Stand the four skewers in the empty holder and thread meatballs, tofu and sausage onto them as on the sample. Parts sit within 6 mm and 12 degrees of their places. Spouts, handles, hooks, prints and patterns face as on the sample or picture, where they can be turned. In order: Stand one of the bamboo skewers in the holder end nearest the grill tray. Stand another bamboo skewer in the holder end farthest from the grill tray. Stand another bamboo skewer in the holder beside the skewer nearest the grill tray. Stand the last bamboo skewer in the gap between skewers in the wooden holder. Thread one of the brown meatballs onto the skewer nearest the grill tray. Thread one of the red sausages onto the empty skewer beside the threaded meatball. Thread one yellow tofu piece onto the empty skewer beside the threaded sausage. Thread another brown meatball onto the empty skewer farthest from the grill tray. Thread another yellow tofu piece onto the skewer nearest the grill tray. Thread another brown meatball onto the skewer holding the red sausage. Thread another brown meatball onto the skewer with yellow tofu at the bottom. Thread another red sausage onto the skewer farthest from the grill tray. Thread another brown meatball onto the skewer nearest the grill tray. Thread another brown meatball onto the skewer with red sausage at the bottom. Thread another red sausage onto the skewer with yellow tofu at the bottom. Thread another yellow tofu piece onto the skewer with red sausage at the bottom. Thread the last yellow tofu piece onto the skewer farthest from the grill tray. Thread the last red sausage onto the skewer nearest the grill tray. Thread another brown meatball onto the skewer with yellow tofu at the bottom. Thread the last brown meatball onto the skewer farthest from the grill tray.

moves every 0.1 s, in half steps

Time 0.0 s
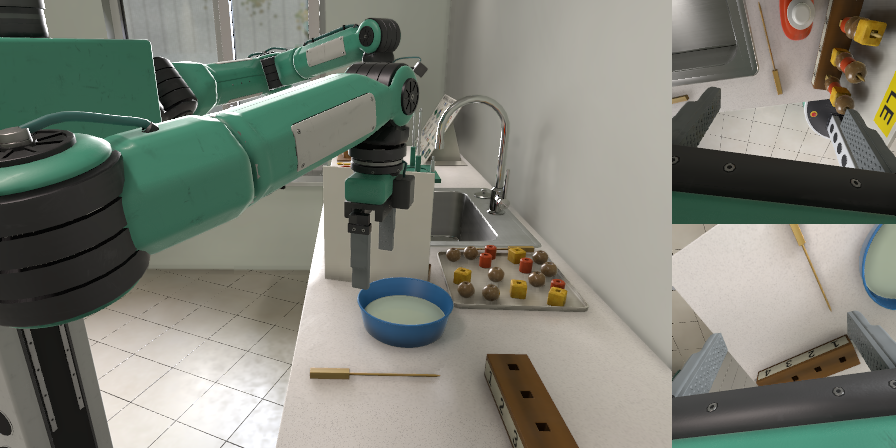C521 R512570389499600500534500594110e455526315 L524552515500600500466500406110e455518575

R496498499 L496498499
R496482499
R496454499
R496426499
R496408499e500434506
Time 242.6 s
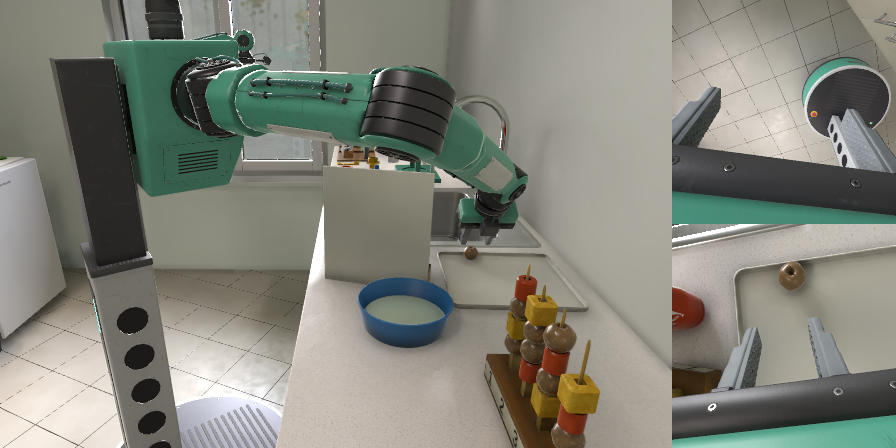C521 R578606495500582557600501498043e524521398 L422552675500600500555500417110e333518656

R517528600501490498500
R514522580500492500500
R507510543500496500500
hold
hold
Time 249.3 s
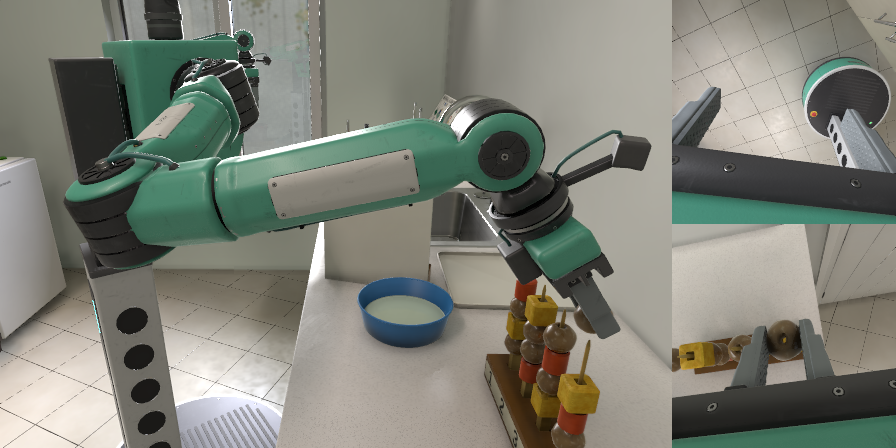C521 R567567351557582498497500400028e446542365 L422552675500600500555500417110e333518656

R496518499
R494518498
R496520499
R498522499
R498514499
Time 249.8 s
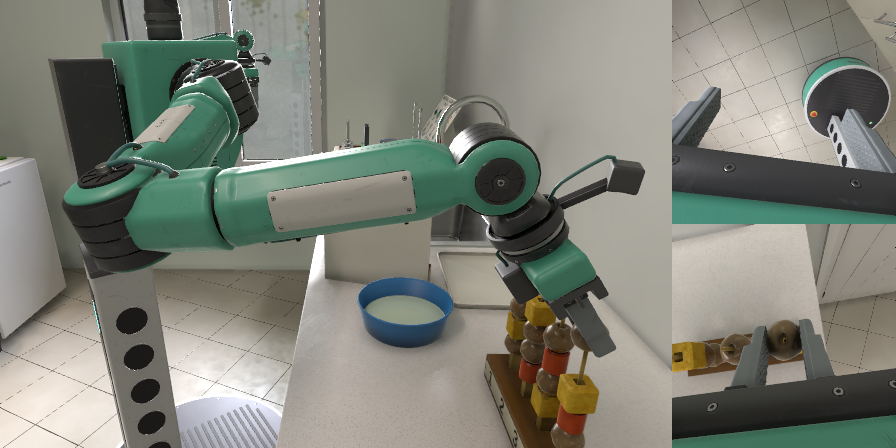C521 R567573351557582498497500400028e445543366 L422552675500600500555500417110e333518656

hold
hold
R498500499500500500513
hold
hold
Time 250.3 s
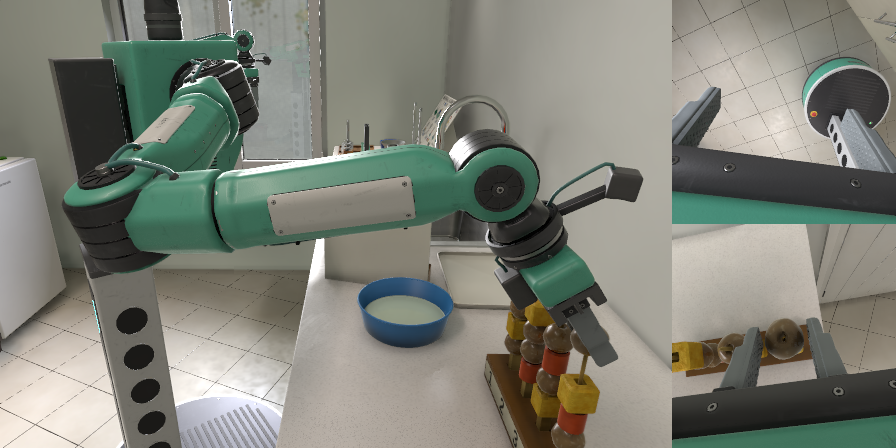C521 R567574351557582498497500400041e444543366 L422552675500600500555500417110e333518656

hold
R498496499
R498480499
R499464498e504494499
R500456500e511494499
R500458500
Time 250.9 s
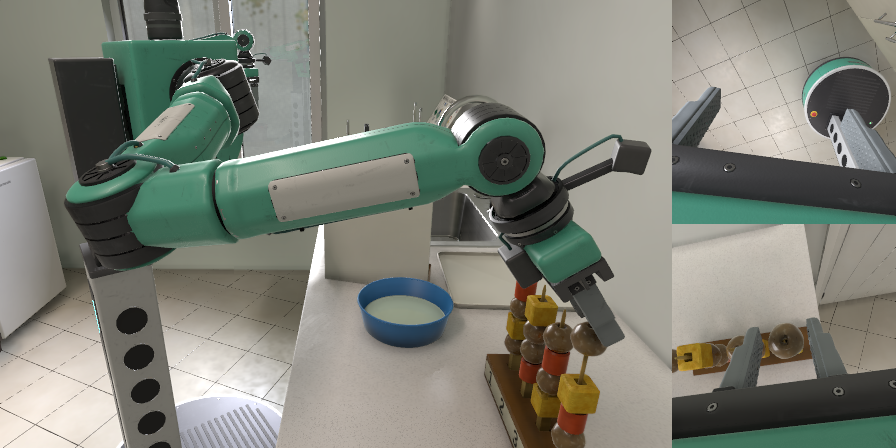C521 R568567351557582498497500400041e446542365 L422552675500600500555500417110e333518656

R500474500
hold
hold
R498498499500500500472
hold
hold
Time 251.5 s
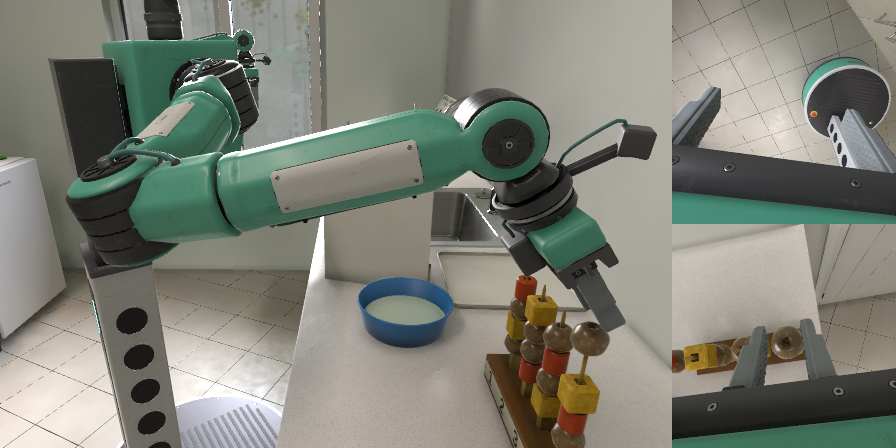C521 R568565351557582498497500400019e446541365 L422552675500600500555500417110e333518656

hold
R496502499
R497514497
R499528498
R498540499
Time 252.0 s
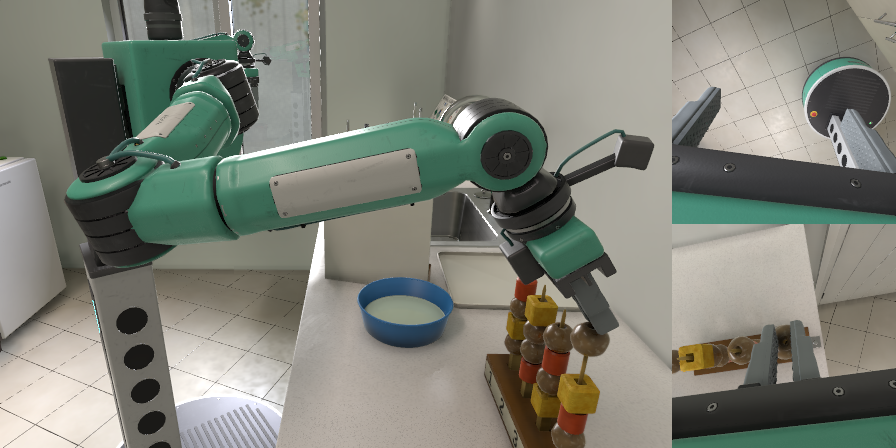C521 R568568351557582498497500400013e446541365 L422552675500600500555500417110e333518656

R498544499e495514503
R498540499e497518503
R499532498
R499518498
R498508499
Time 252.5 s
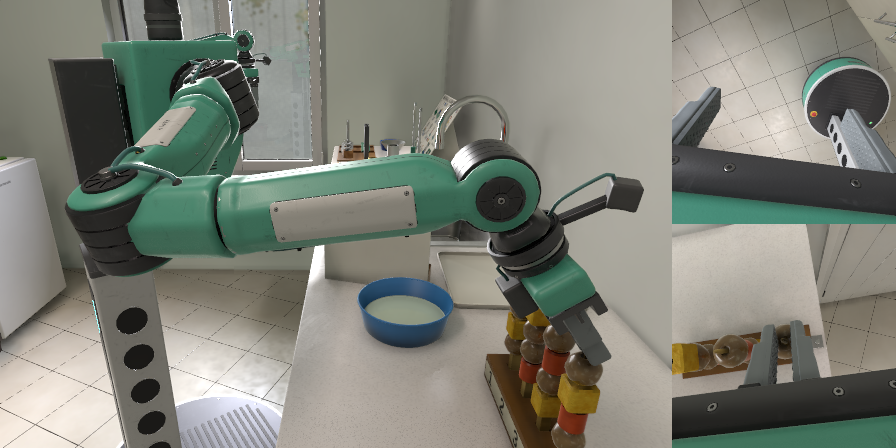C521 R568576351557582498497500400013e445544366 L422552675500600500555500417110e333518656

hold
hold
R473476499
R444454502501502502540
R417444517502500517540e455472498
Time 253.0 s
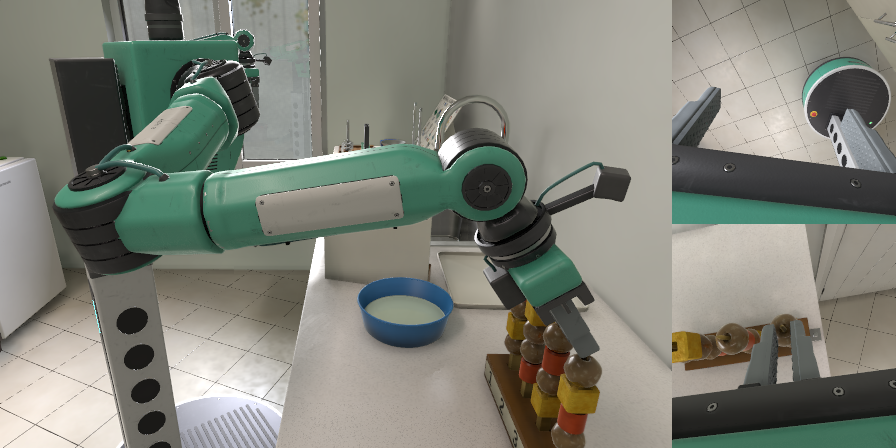C521 R562572351556583498496500400015e440543366 L423552675500600500555500417110e333518656

R406446535501500527540e461464498
R413450547499500504540e429496510
R428456547498500475540e398540527
R454472531501500471534
R482486514501498482500
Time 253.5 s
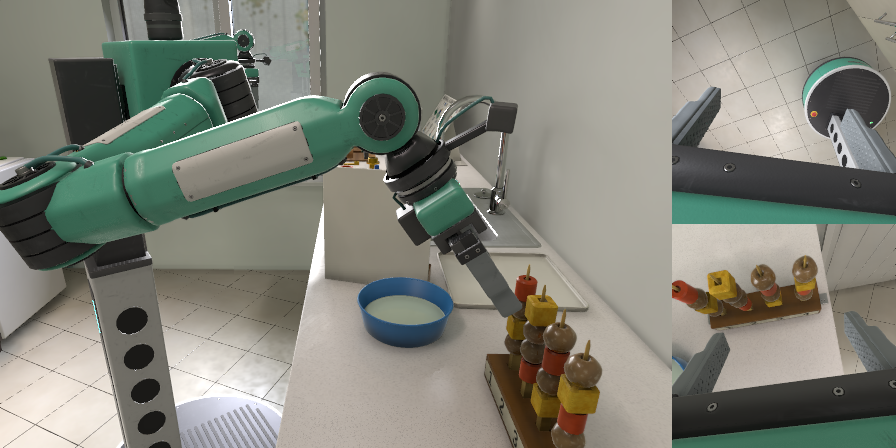C521 R543560361559581497496500400110e422545370 L422552675500600500555500417110e333518656

R497496503501498490500
R501500502500500492500
R499498502500500492500
R495496503500500492500
R495494503501500490500e493528511
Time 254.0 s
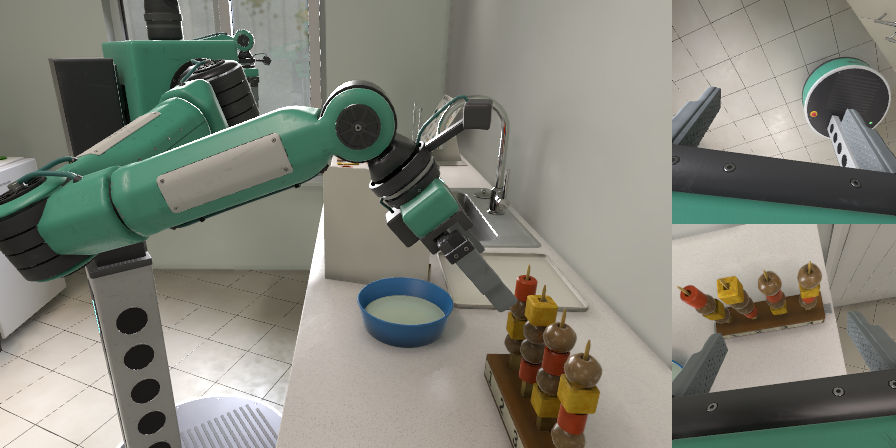C521 R542559362566575498496500400110e418549372 L422552675500600500555500417110e333518656

R497494503501498490500e519584524
R498496501498498491500e556638539
R498500499500500492500e585656555
R498502499502502494500e578618549
Re543554526
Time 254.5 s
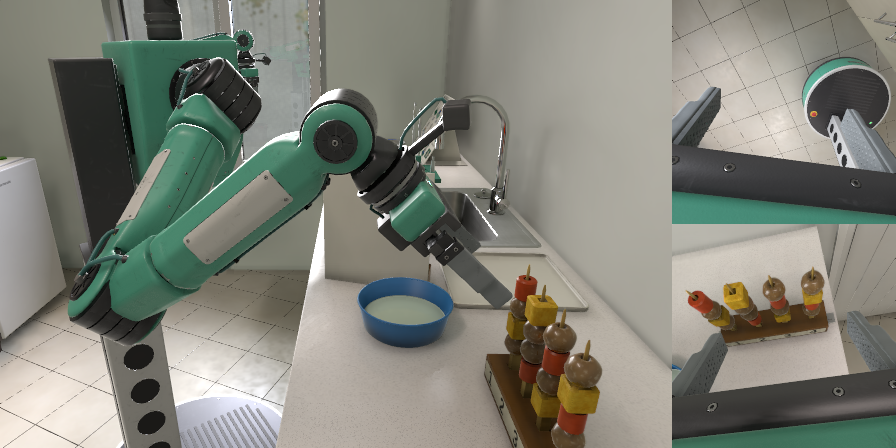C521 R542558363572569498497500400110e432579382 L422552675500600500555500417110e333518656

hold
hold
hold
R498500499
hold
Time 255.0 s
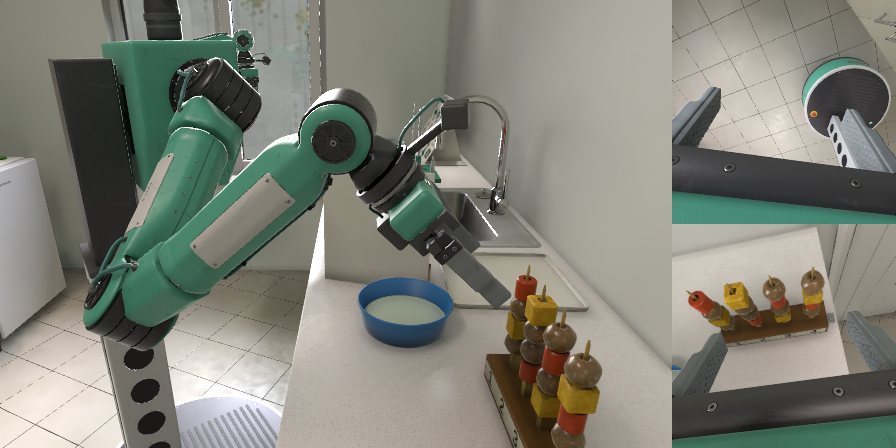C521 R542558363572569498497500400110e433580383 L422552675500600500555500417110e333518656

hold
hold
hold
hold
hold
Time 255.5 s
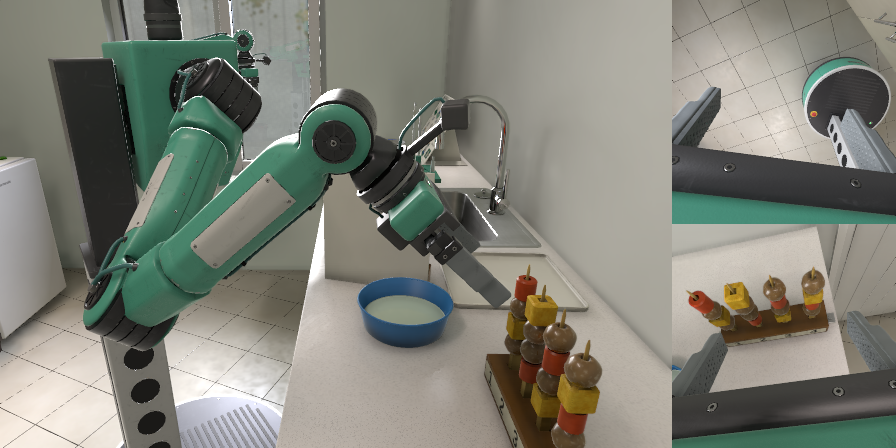C521 R542558363572569498497500400110e433580383 L422552675500600500555500417110e333518656

hold
hold
hold
hold
hold
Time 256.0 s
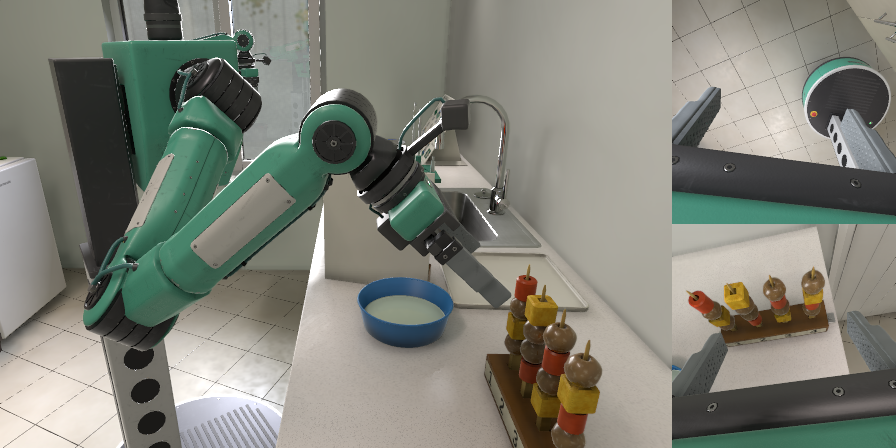C521 R542558363572569498497500400110e433580383 L422552675500600500555500417110e333518656

done
